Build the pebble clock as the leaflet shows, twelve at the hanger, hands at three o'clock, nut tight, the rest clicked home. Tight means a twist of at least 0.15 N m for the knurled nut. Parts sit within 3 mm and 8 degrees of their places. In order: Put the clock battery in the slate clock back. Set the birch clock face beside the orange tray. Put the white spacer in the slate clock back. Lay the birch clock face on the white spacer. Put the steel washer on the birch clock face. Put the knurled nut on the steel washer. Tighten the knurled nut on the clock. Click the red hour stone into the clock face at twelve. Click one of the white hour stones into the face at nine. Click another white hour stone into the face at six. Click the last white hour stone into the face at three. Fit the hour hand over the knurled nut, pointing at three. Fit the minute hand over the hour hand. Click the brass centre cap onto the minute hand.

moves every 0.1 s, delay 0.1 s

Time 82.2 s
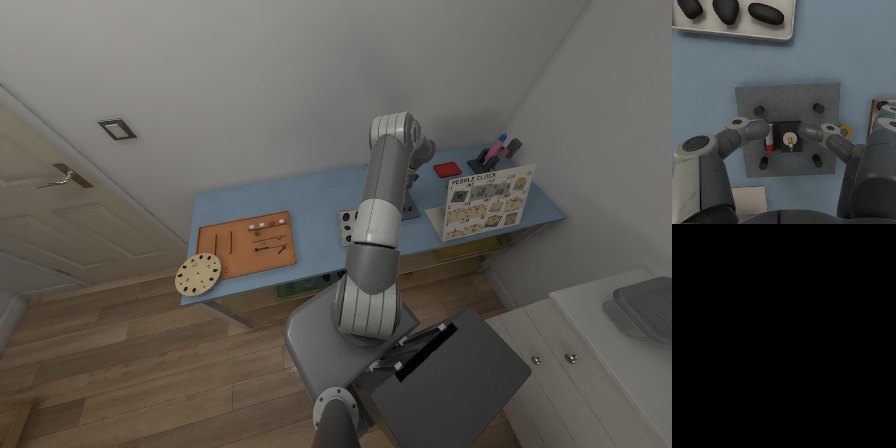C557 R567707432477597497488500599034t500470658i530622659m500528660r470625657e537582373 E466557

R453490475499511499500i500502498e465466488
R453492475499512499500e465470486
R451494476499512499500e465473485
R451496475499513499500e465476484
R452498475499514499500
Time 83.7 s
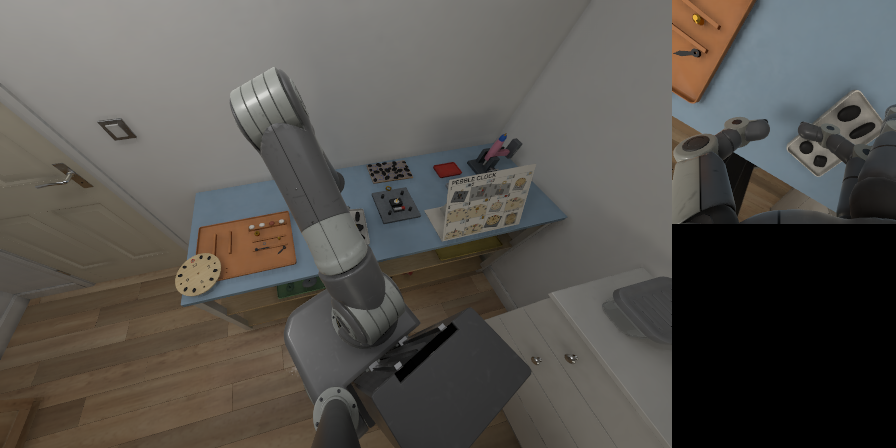C557 R486702390490599509569500573034t500470658i530625657m500528660r470625657e477548340 E466557

R452500476498517499500
R451500476498517499500
R451500476498518499500e459510457
R451500476498518499500
R451500476498517499500
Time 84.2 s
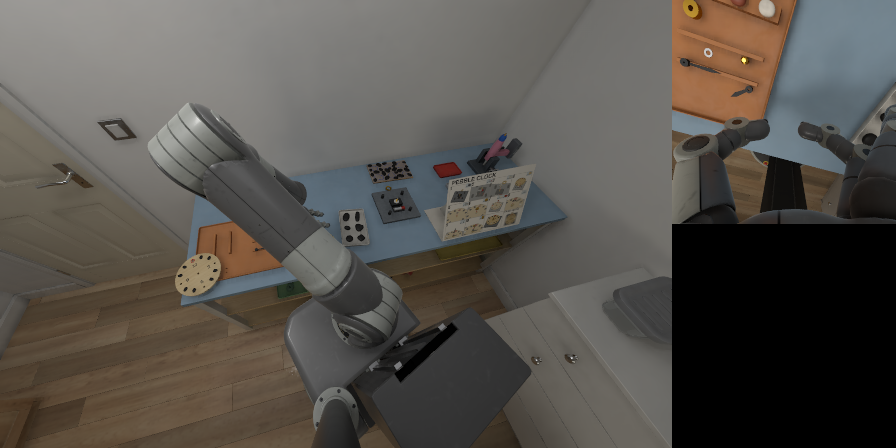C557 R459702376495600508589501545034t500470658i530625657m500528660r470625657e456550319 E466557

R452500476498517499500
R452500476498517499500
R452500476498516500500
R452500476498516500500
R452500476498515500500
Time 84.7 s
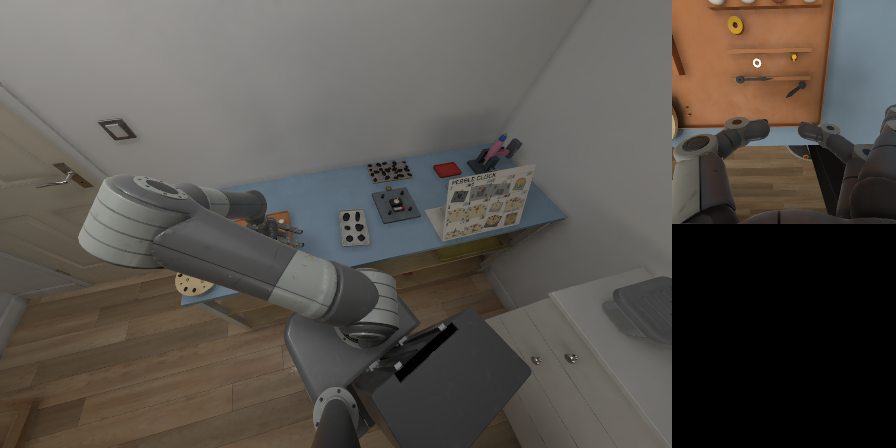C557 R435702364499600506599500517034t500470658i530625657m500528660r470625657e441558295 E466557

R452502476498514500500
R452503476498514500500
R452505477499514501500
R453507477499513501500e489525476
R453510476498512501500e489527479
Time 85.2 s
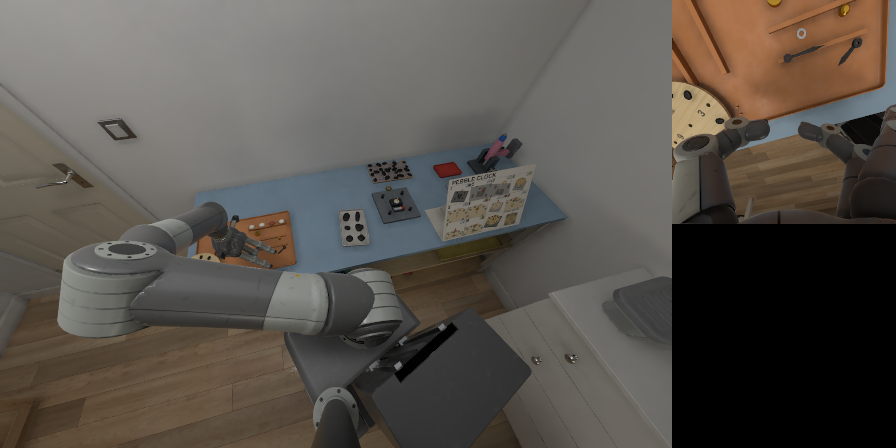C557 R408703350500600503599500488034t500470658i530625657m500528660r470625657e433570277 E466557

R454512477498511501500
R456512478499510501500
R459512479499508501500
R465512482499506501500
R472512486499505501500
